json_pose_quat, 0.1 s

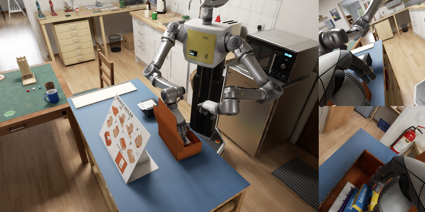R 656 181 81, 1 3 -100, 47 88 2, 45, tips 13 19 134, 25 80 135, 7 80 135, -11 77 131. L 518 280 171, -27 -23 -94, 10 96 -26, 58, tips 13 -14 134, 25 -88 135, 7 -88 135, -11 -44 71. Base. Camera 1521 670 992, -65 -48 -59, -59 81 -1
{"right": {"position": [0.656, 0.181, 0.081], "rotation": [0.000, -0.241, -0.970, -0.013], "gripper": 0.045, "thumb": [0.013, 0.019, 0.134], "index": [0.025, 0.080, 0.135], "middle": [0.007, 0.080, 0.135], "ring": [-0.011, 0.077, 0.131]}, "left": {"position": [0.518, 0.280, 0.171], "rotation": [0.129, -0.067, -0.982, 0.124], "gripper": 0.058, "thumb": [0.013, -0.014, 0.134], "index": [0.025, -0.088, 0.135], "middle": [0.007, -0.088, 0.135], "ring": [-0.011, -0.044, 0.071]}, "base": [0.000, 0.000, 0.000]}

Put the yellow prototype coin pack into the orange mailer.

{"right": {"position": [0.657, 0.180, 0.062], "rotation": [-0.002, -0.243, -0.970, -0.017], "gripper": 0.030, "thumb": [0.011, 0.037, 0.131], "index": [0.024, 0.070, 0.133], "middle": [0.007, 0.073, 0.134], "ring": [-0.011, 0.076, 0.130]}, "left": {"position": [0.518, 0.279, 0.172], "thumb": [0.012, -0.014, 0.134], "index": [0.025, -0.087, 0.135]}}
